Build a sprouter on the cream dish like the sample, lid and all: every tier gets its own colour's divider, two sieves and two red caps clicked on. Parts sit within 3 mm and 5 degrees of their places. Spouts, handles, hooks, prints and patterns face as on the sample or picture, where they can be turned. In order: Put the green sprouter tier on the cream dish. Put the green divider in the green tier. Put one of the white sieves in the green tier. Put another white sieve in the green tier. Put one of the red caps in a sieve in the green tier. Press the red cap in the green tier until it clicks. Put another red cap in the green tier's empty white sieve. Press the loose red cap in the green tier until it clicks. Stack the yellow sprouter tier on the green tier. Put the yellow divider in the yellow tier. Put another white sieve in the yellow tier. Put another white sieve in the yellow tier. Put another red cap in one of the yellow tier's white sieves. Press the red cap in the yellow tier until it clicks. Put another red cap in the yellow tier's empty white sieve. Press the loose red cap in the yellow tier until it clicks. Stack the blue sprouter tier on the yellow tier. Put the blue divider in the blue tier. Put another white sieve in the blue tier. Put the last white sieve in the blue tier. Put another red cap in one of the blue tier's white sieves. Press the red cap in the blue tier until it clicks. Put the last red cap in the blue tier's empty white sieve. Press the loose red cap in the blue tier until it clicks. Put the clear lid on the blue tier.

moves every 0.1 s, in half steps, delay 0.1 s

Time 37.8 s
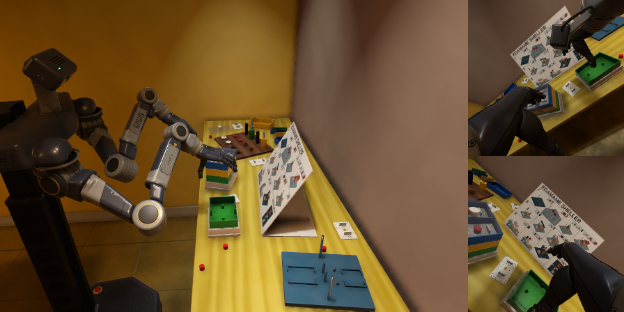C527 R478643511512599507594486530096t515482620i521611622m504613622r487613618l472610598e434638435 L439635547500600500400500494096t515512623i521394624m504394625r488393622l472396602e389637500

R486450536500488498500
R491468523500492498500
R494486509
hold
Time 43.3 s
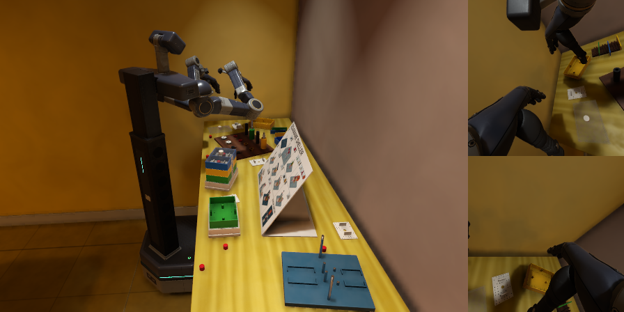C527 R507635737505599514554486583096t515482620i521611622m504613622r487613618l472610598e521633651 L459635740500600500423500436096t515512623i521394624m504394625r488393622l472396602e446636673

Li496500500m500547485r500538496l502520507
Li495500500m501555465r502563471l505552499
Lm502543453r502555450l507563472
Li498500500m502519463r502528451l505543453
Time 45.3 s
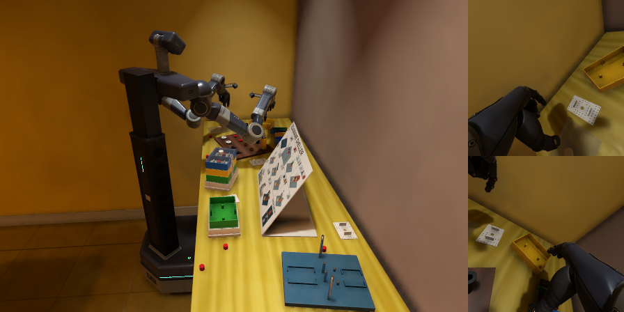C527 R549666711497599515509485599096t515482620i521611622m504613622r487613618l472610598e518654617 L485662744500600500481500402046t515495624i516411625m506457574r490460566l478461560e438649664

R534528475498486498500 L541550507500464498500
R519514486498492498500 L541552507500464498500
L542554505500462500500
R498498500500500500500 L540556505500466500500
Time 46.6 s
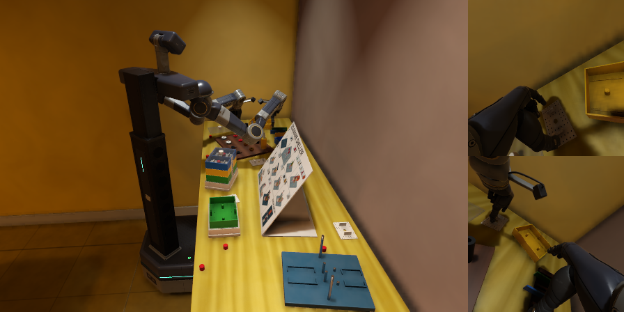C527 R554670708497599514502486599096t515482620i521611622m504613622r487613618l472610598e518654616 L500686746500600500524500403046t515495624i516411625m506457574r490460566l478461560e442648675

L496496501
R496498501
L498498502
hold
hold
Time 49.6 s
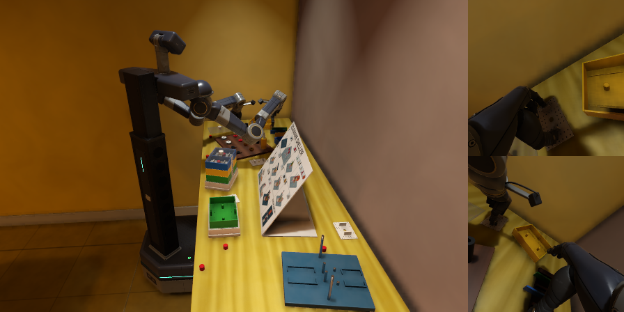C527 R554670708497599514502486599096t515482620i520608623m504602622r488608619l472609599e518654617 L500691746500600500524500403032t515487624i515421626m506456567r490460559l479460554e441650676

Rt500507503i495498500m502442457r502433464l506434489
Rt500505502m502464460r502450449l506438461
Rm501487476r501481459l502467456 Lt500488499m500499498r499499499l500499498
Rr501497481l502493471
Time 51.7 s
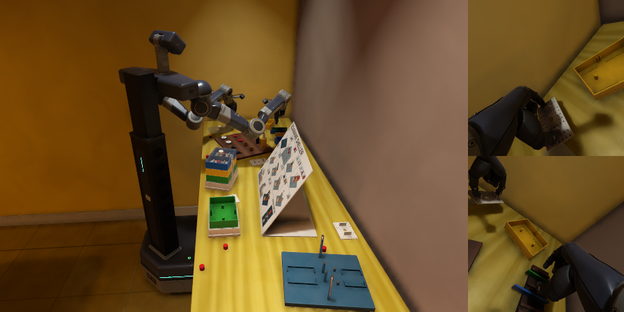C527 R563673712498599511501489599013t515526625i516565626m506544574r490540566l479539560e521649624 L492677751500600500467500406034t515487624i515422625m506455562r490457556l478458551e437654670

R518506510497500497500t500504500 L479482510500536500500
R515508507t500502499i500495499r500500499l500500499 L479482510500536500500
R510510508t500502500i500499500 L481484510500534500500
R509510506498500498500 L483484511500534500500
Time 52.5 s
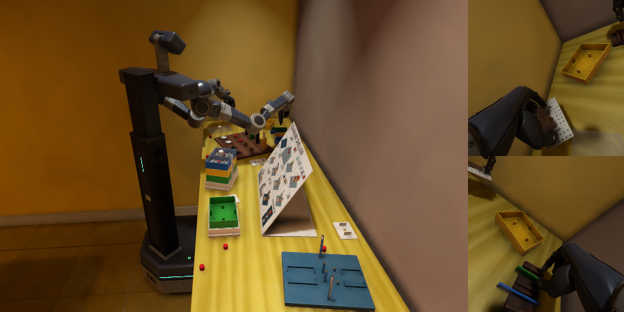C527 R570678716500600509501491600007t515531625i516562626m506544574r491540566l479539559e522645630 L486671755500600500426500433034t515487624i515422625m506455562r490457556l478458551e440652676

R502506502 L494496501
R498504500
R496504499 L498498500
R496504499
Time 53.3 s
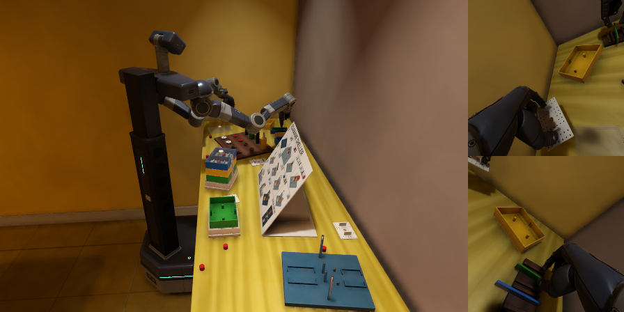C527 R571681717500600508501492600007t515531625i516562626m506544574r491540566l479539559e522646631 L485670756500600499423499436034t515487624i515422625m506455562r490457556l478458551e440652676

hold
hold
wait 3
R496510499500502500500e500498498
R496520499
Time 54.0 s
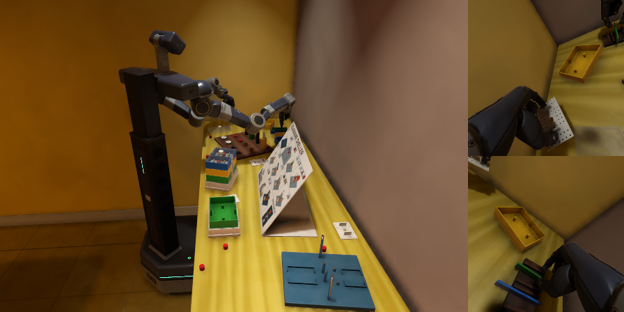C527 R571681717500600508501492600007t515531625i516562626m506544574r491540566l479539559e522646631 L485670756500600499423499436034t515487624i515422625m506455562r490457556l478458551e440652676

R496522499
R496518499t499505500i500495500
R496512499t499506500
R496506499t500506500i501494500
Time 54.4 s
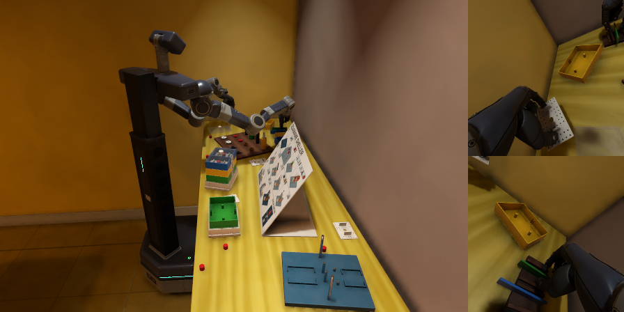C527 R571686716500600508502492600004t515533625i516560626m506544574r491540566l479539559e521647631 L485670756500600499423499436034t515487624i515422625m506455562r490457556l478458551e440652676

Rt500506500i500494500
Rt500505500i500494500
R498498502t500505499i500495499
Ri501495498r499500499
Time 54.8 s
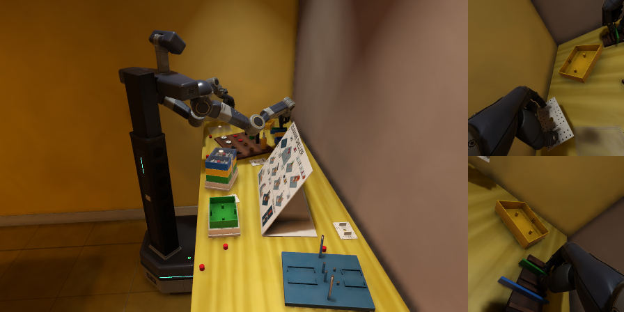C527 R571687716500600508502492600000t515539625i516555626m506544574r491540566l479539559e521648631 L485670756500600499423499436034t515487624i515422625m506455562r490457556l478458551e440652676

Rt501508497i501492497m500500497r500500497l500501498
Rt501510497i501494498l501500497
Rt501509497i501496498m501500497r500500497l501501497
Rm501500497r500500497l501501498
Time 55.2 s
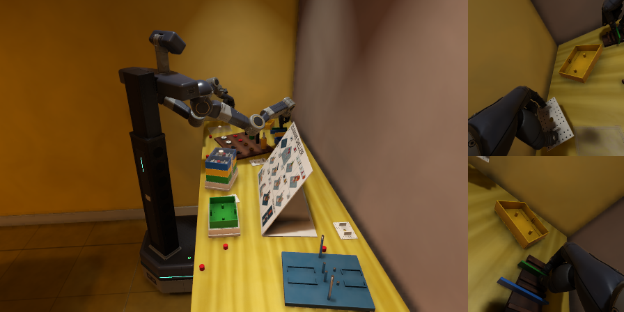C527 R571687717500600508502492600000t515537625i517551625m506544572r490540564l479539557e521648631 L485670756500600499423499436034t515487624i515422625m506455562r490457556l478458551e440652676

Rm500500497r500500497l500500498
Rm500500497r500500497l500500498
R496496499 L496496499
R496484499t501510497m500500497r500501498l500501498 L496482499
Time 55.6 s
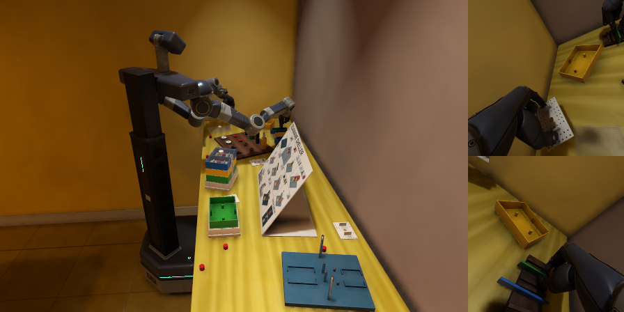C527 R571687717500600508502492600000t515537625i517551625m506544568r490540560l479540554e521648631 L485670756500600499423499436034t515487624i515422625m506455562r490457556l478458551e440652676

R494468499 L498462500
R485452501 L498436502
R470442506m500501498r499501499l500501499 L496416499
R446434511 L496406499e530440515
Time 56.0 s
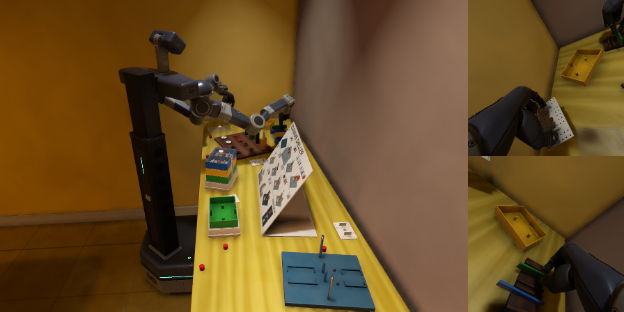C527 R569679717500600508502492600000t515537625i517551625m506544566r491541559l479541553e522646629 L485660756500600499423499436034t515487624i515422625m506455562r490457556l478458551e444645679

R425432514 L496404499e528434514
R415434516t502510497r500501499 L496402499
R410436517e503492495 L498404502
R410440517e506488499 L498412502
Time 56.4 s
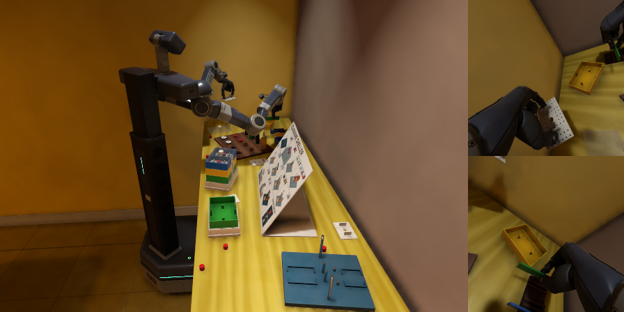C527 R553665720500600508502492600000t515537625i517551625m506545564r490542558l478541552e523646627 L485639755500600500423500436034t515487624i515422625m506455562r490457556l478458551e449631683

R412440518e507484508 L496422499
R410440519 L496442499
R410440519 L498464500
R410440519 L498484500
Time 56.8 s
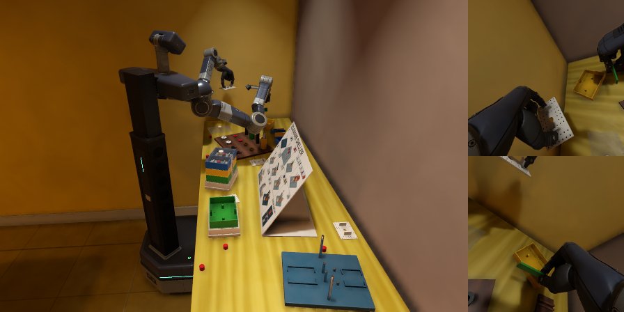C527 R534652724500600508502492600000t515537625i517551625m506545564r490542558l478541552e524642629 L485624755500600500423499436034t515487624i515422625m506455562r490457556l478458551e451622686

R412440518
R417444517 L496498499t500487499
R423448516e505464532
R442462512
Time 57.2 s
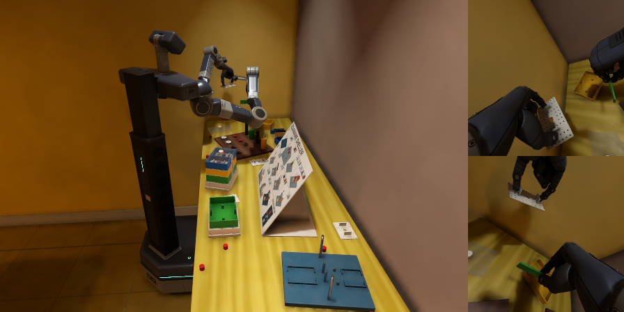C527 R516640727500600508502492600000t515537625i517551625m506545564r490542558l478541552e525635636 L485623755500600499423499436034t515487625i515422625m506455562r490457556l478458551e451622686

R462476506
R481488502
hold
hold
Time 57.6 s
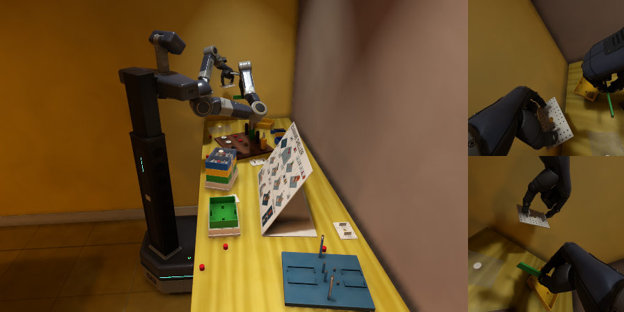C527 R509635728500600508502492600000t515537625i517551625m506545564r490542558l478541552e525633639 L485623755500600499423499436034t514487625i515422625m506455562r490457556l478458551e451622686

hold
hold
B499500500
B493497500
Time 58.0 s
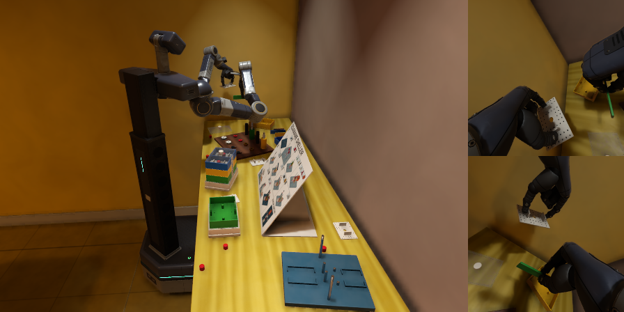C527 R509635728500600508502492600000t515537625i517551625m506545564r490542558l478541552e525633639 L485623755500600499423499436034t514487625i515422625m506455562r490457556l478458551e451622686

B485494500
B477490501
B469487501
B462484500
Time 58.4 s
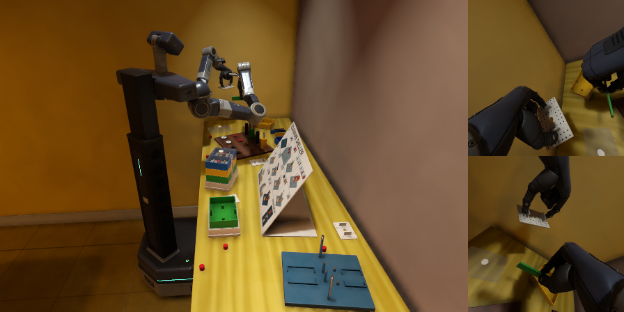C527 R505635719500600508502492600000t515537625i517551625m506545564r490542558l478541552e522633629 L481623746500600499423499436033t514487625i515422625m506455562r490457556l478458551e447622676

B456482500
R498498500 B452480500
B447477500
B443475500
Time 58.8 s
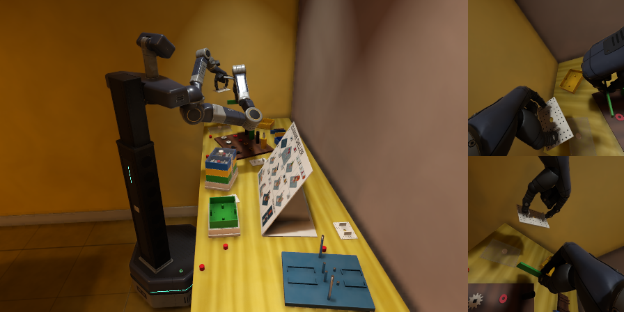C527 R498635698500600508502492600000t515537625i517551625m506545564r490542558l478541552e514633607 L474623724500600499423499436033t514487625i515422625m506455562r490457556l478458551e440622654

B439474501
B437474501
L496498499 B437474501
B437474500
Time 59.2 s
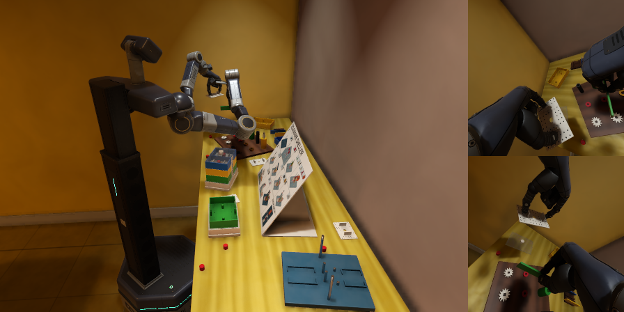C527 R488635669500600508501492600000t515537625i517551625m506545564r490542558l478541552e504633579 L464622696500600500423499436033t514487625i515422625m506455562r490457556l478458551e430622626

B438474500
B439474501
B442475501
B446477500
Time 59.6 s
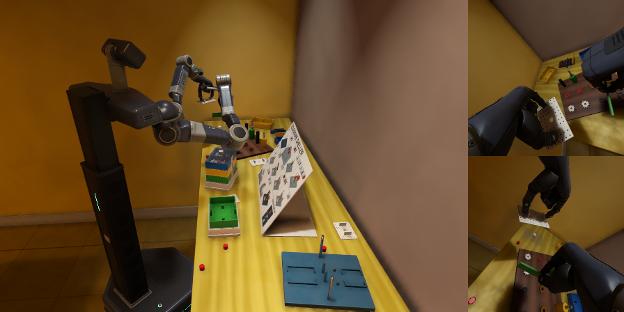C527 R479635642500600508501492600000t515537625i517551625m506545564r490542558l478541552e495633552 L455623668500600499423499436033t514487625i515422625m506455562r490457556l478458551e421622599

B451480500
B457482500
B463484500
B470487500
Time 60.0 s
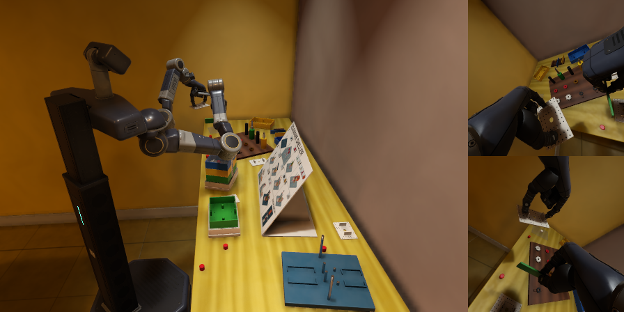C527 R472635621500600508501492600000t515537625i517551625m506545564r490542558l478541552e488633532 L448622648500600500423500436033t514487625i515422625m506455562r490457556l478458551e414622579

B477490501
B484494500
B492497500
B497497500
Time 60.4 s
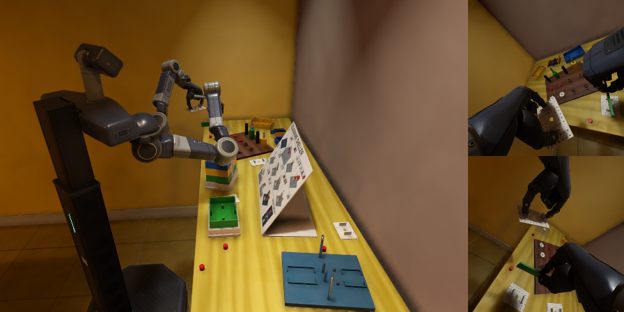C527 R469635613500600508501492600000t515537625i517551625m506545564r490542558l478541552e485633524 L445622640500600500423500436034t514487625i515422625m506455562r490457556l478458551e411622571

B497492500
B494484500
B491476500
B488469500
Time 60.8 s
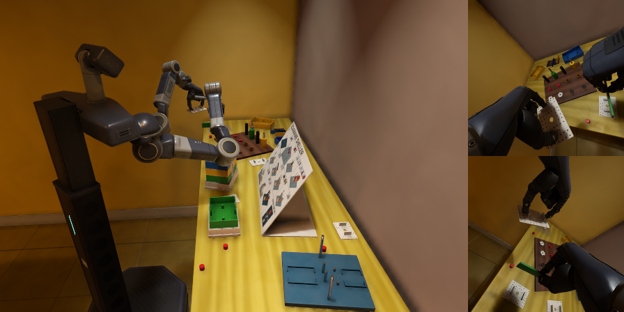C527 R472635609500600507501493600000t515537625i517551625m506545564r490542558l478541552e489633518 L448623636500600499423499436033t514487625i515422625m506455562r490457556l478458551e414622565

B485462500
B482455500
B480450500
B478446500
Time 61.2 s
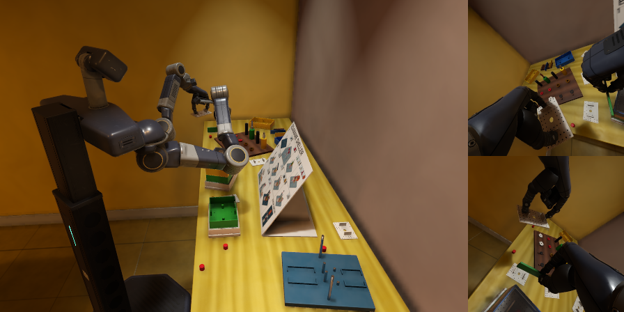C527 R481635590500600508501492600000t515537625i517551625m506545564r490542558l478541552e498633500 L457623617500600499423499436033t514487625i515422625m506455562r490457556l478458551e424622546

B477443500
B476439501
B476437500
B475436500
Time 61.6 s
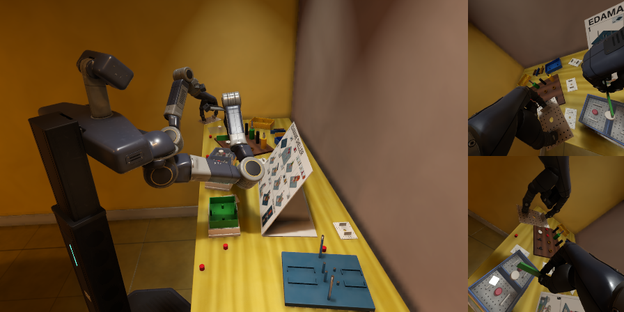C527 R494635564500600508501492600000t515537625i517551625m506545564r490542558l478541552e511633475 L470623591500600499423499436033t514487625i515422625m506455562r490457556l478458551e437622521

B475436500
B475437500
B476439500
B477442500
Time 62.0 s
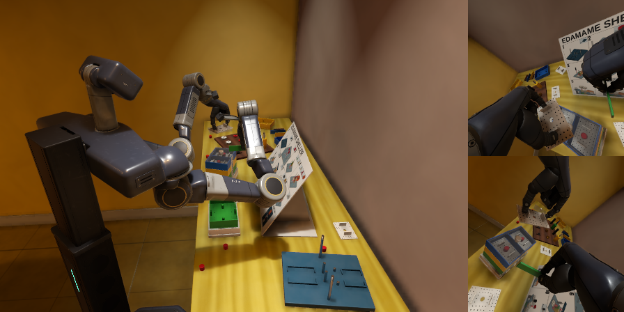C527 R507635540500600508501492600000t515537625i517551625m506545564r490542558l478541552e521633454 L483623567500600500423499436033t514487625i515422625m506455562r490457556l478458551e447622501

B478446500
B480451500
B483456500
B485462500
